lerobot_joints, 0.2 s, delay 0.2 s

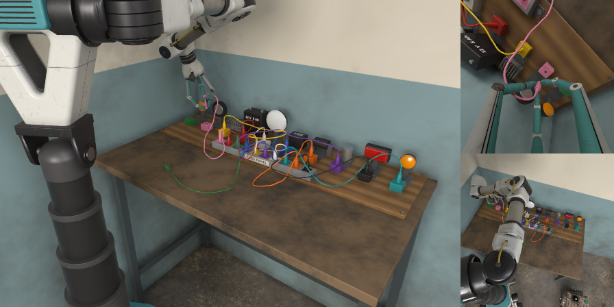R joints 92 26 -120 86 73 -68 -4, 705 -187 120, 24 -24 -94, 33 93 -15, 6, tips 0 -7 198, 12 7 199, -7 4 198. Torso joints 457. Base. Camera -655 -488 608, 88 13 -46, 14 -99 -1
{"j1.pos": 92.2, "j2.pos": 25.6, "j3.pos": -119.7, "j4.pos": 85.8, "j5.pos": 73.1, "j6.pos": -67.6, "j7.pos": -3.8, "grip.pos": 4, "thumb_x.pos": 0.0, "thumb_y.pos": -7.3, "thumb_z.pos": 197.9, "index_x.pos": 11.8, "index_y.pos": 7.1, "index_z.pos": 199.0, "middle_x.pos": -6.9, "middle_y.pos": 3.6, "middle_z.pos": 197.7, "t1.pos": 457.0, "forward.pos": 0.0, "left.pos": 0.0, "turn_left.pos": 0.0}

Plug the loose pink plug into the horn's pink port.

{"j1.pos": 89.6, "j2.pos": 25.2, "j3.pos": -118.6, "j4.pos": 82.1, "j5.pos": 75.8, "j6.pos": -65.7, "j7.pos": -7.5, "grip.pos": 0, "thumb_x.pos": 0.0, "thumb_y.pos": 3.7, "thumb_z.pos": 193.9, "index_x.pos": -5.7, "index_y.pos": -3.4, "index_z.pos": 192.0, "middle_x.pos": 7.6, "middle_y.pos": -3.9, "middle_z.pos": 191.7, "t1.pos": 457.0, "forward.pos": 0.1, "left.pos": -0.1, "turn_left.pos": 0.0}
